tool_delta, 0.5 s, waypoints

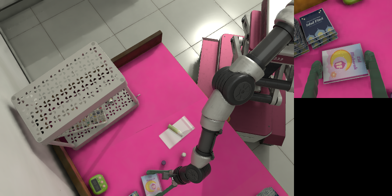R 25 1185 40, -62 77 -16, -28 -2 96, 90. Camera 1632, 0 94 35, 100 0 0

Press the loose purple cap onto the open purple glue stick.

R496500504499500502506
